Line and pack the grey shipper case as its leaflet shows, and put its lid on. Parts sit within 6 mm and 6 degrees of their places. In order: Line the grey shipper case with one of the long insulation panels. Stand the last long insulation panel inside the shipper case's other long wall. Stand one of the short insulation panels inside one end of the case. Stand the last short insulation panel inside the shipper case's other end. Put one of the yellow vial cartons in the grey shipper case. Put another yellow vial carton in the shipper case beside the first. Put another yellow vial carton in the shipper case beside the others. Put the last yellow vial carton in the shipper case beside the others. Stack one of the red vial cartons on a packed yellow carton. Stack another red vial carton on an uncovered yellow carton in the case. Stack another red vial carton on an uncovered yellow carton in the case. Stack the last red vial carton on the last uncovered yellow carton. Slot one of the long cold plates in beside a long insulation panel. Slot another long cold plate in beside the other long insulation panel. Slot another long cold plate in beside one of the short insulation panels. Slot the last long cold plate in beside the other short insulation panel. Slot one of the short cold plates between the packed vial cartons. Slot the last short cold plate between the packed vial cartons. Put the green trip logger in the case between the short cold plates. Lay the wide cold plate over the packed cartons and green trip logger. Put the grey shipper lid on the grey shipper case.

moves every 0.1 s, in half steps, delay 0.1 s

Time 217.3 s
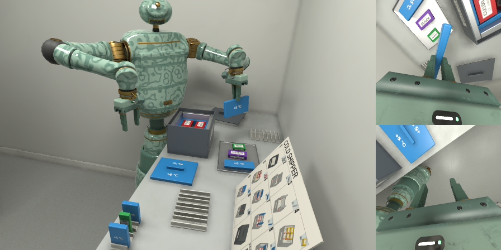C526 R443605455500600500447500415056e374534470 L555593516511599497457507590016e573559580

L398484465505538505500
L398492465505538505500
L398496465503536505500
L398500465502536507500
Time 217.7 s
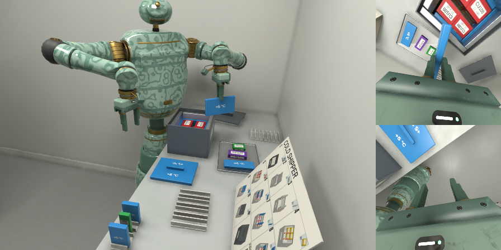C526 R443605455500600500447500415056e374533470 L534591508507600499483502598016e565556566

L396502464502538507500
L398504465502536507500
L402506466500534506500
L422514473501528504500
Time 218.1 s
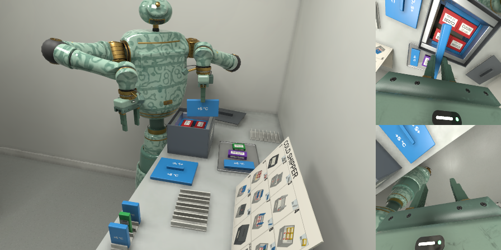C526 R443605455500600500447500415056e374533470 L512592500502600500509500600016e552557553

L449522482499520502500
L475518493499510502500
hold
hold
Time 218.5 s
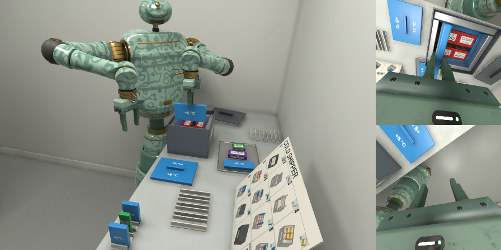C526 R443605455501600500447500415056e374533470 L503596497500600500522500598016e547561550

hold
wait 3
L502500501
hold
hold
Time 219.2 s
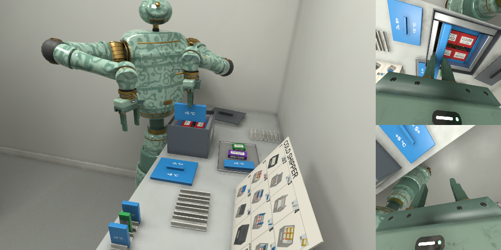C526 R443605455501600500447500415056e374533470 L503596497500600500521500598016e547561550

hold
L496520501498500501500
L494544500
L496554499498500501500
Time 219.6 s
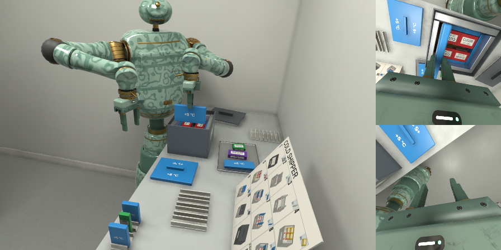C526 R443605455501600500447500415056e374533470 L503600497500600499521501598016e547565551

L497550497
L497538495498500501500
L498530493496500499500
L499526496
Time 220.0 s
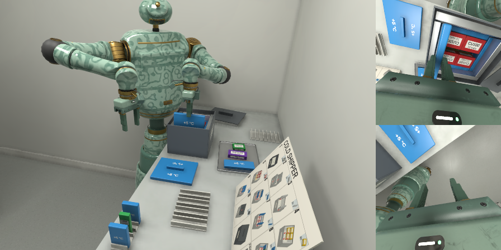C526 R443605455501600500447500415056e374533470 L502609496499600497521503598016e544573553

L498528499e488530507
L500530500
L498534499
L498538499
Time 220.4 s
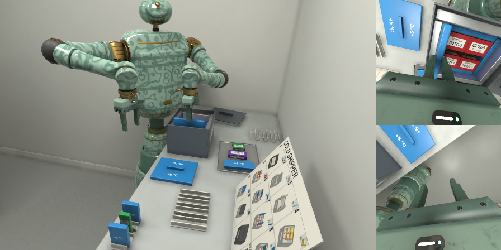C526 R443605455501600500447500415056e374533470 L502616495499600497521503598016e542579554

L499538502
L500532500
L500522500
L499510502
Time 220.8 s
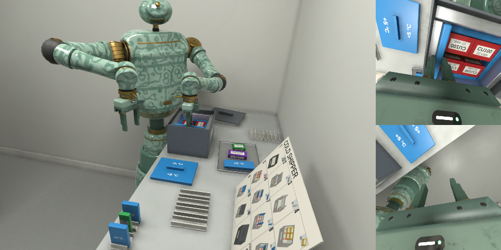C526 R443605455501600500447500415056e374533470 L502623495500600497521503598016e540584556

hold
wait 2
L500498500
L502498499500500500510
L502498501500500500505
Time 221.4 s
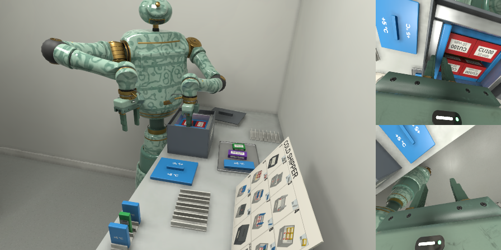C526 R443605455501600500447500415056e374533470 L502624495500600497521503598016e540585556

hold
hold
L500498500
L500488500
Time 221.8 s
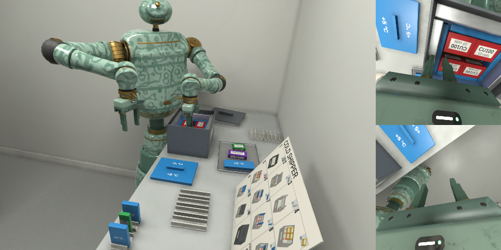C526 R443605455501600500447500415056e374533470 L502624495500600497521503598021e540584556

L501472502
L508452508500498500500
L520442518502492501500e535462501
L547454539501480502500e557470526
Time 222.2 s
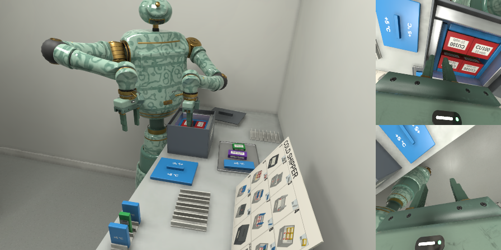C526 R443605455501600500447500415056e374533470 L503617496500600497520503598021e545578556

L575476561501470502500e577480553
L589488571502464501500e582484572
L590490574504462501500e577484578
L588490573504462501500e571482583
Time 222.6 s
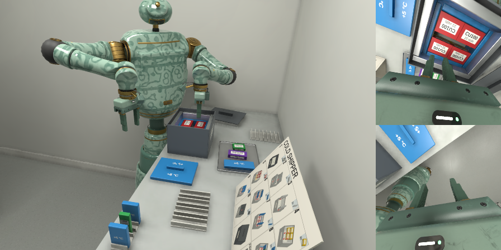C526 R443605456501600500447500415056e374533470 L519611508499600497498503600021e561575569

L588490573502462501500e564482587
L590490574502462501500e558480594
L591490572504464501500e548480593
L590490574504464501500
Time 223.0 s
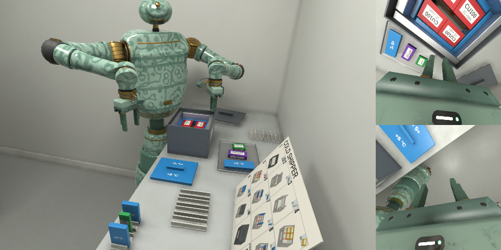C526 R443605455501600500447500415056e374533470 L537609523499600498472502596021e573571588

L590492574502462501500
L588490573502462501500
L588490573502464501500
L589490571502464499500e511478592
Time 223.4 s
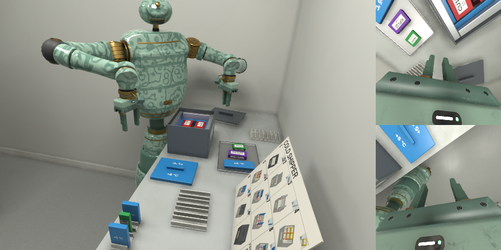C526 R443605455501600500447500415056e374533470 L556607538499600498447501585021e579566609

L585490568502464499500e504480580
L573492559502468501500
L556494546502476501500
L532496527
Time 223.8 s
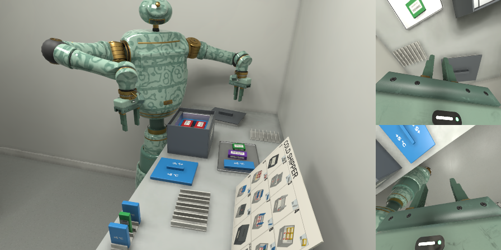C526 R443605456501600500447500415056e374533470 L572605552499600499428500570021e579562624

L510498511502496499500
hold
hold
L500500500
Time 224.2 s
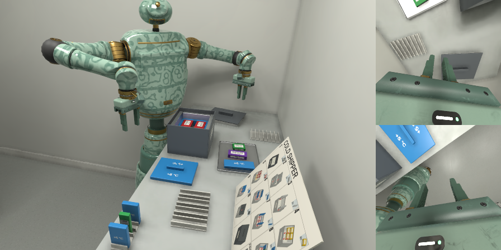C526 R443605455501600500447500415056e374533470 L575605554499600500426499567021e579561625

hold
B500498502
B499493508
B497486517
B495478526
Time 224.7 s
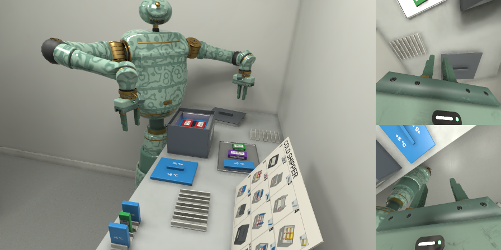C526 R443605455500600500448500414056e374533467 L574605555499600500425499566021e575561627

B494470534
B494464541
B494459546
B493455551
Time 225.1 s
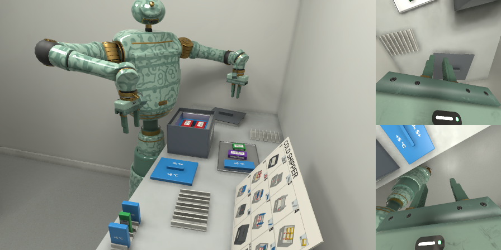C526 R445605449501600500458500409056e375533453 L564605562499600500419500558021e557561634

B492452555
B492451557
B492450557
B493452555
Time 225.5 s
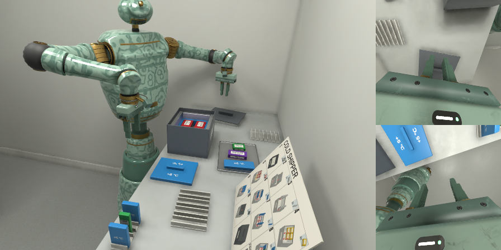C526 R449605440501600500473500404056e379533432 L548605571500600500410500544021e529561641

B493453553
B493457549
B493463542
B494468536
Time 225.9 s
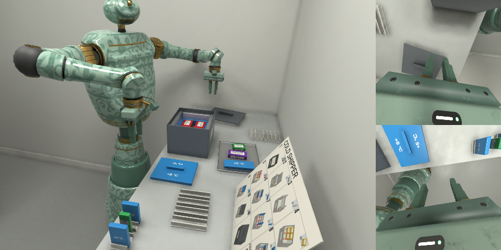C526 R454605431501600500488500401056e386533415 L533605576500600500405500530021e504561643

B496475529
B497483520
B498491511
hold
